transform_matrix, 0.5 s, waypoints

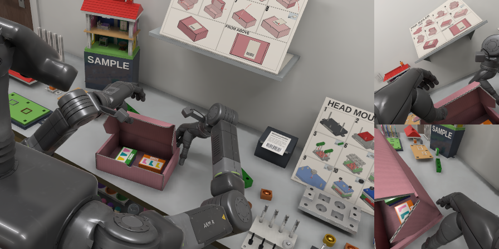R 590 -96 65, -36 22 -90, 74 66 -14, 96, tips 15 -10 124, 21 102 126, 4 103 126, -13 104 121, -28 102 104. L 508 18 236, 58 -17 -80, -81 -4 -58, 58, tips 15 -10 124, 21 -84 125, 4 -84 125, -13 -84 122, -28 -86 109. Base. Camera -232 -383 793, 78 25 -58, 39 -91 13
right matrix: -0.563 0.742 -0.364 0.590 0.721 0.657 0.223 -0.096 0.404 -0.137 -0.904 0.065; gripper: 0.096; thumb: 0.015 -0.010 0.124; index: 0.021 0.102 0.126; middle: 0.004 0.103 0.126; ring: -0.013 0.104 0.121; little: -0.028 0.102 0.104
left matrix: -0.066 -0.814 0.577 0.508 -0.985 -0.039 -0.167 0.018 0.159 -0.579 -0.799 0.236; gripper: 0.058; thumb: 0.015 -0.010 0.124; index: 0.021 -0.084 0.125; middle: 0.004 -0.084 0.125; ring: -0.013 -0.084 0.122; little: -0.028 -0.086 0.109
base: 0.000 0.000 0.000

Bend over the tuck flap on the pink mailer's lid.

right matrix: -0.563 0.742 -0.364 0.590 0.720 0.657 0.223 -0.096 0.405 -0.136 -0.904 0.064; thumb: 0.015 -0.009 0.124; index: 0.022 0.103 0.125; middle: 0.004 0.103 0.125; ring: -0.012 0.104 0.121
left matrix: 0.042 -0.996 -0.079 0.547 -0.981 -0.027 -0.190 -0.003 0.187 0.085 -0.979 0.251; ring: -0.013 -0.084 0.121
